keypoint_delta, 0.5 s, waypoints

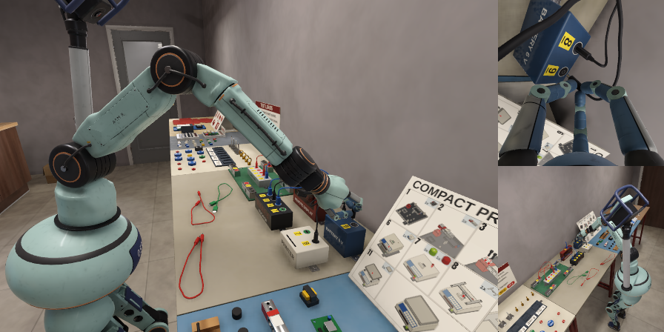R 288 358 656, 72 62 32, 57 -79 25, 7, tips 0 -16 147, 8 4 144, -9 4 145. Base. Camera 499, 0 33 94, 100 1 0

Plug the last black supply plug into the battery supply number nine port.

R500505500506492502498503499t500500500i494500497m506500497 B500500500
